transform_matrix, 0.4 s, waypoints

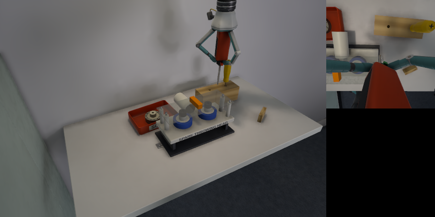R 338 -576 225, -1 -3 -100, -96 -29 2, 25, tips 0 -19 166, 16 10 166, -17 10 167. Base. Camera 260 207 586, 31 -75 -58, -94 -35 -4
matrix: 0.291 -0.957 -0.010 0.338 -0.957 -0.290 -0.027 -0.576 0.023 0.017 -1.000 0.225; gripper: 0.025; thumb: 0.000 -0.019 0.166; index: 0.016 0.010 0.166; middle: -0.017 0.010 0.167
base: 0.000 0.000 0.000

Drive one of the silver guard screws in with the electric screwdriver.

matrix: 0.291 -0.956 -0.019 0.309 -0.957 -0.291 -0.009 -0.518 0.003 0.021 -1.000 0.233; gripper: 0.011; thumb: 0.000 0.004 0.152; index: -0.011 -0.007 0.145; middle: 0.012 -0.008 0.146
